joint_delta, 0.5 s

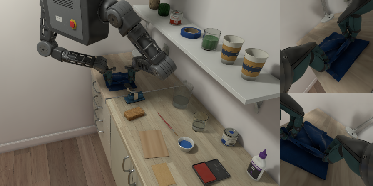R joints 13 49 -66 111 29 -36 11, 322 -106 31, -5 1 -100, 60 80 -2, 0, tips 15 37 125, 21 50 126, 4 50 126, -13 47 122. L joints -14 11 -68 103 -45 -89 104, 205 -23 32, 5 -12 -99, -84 -54 2, 7, tips 15 -37 123, 21 -51 125, 4 -66 125, -13 -53 122. Torso joints 583. Base. Camera -846 -1006 958, 67 47 -57, 60 -80 6

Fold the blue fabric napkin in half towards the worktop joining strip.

R502511499496512511492501t500505498i500502499m500503499r500508500 L503491500486500504502493t501494499i500507498m500501500
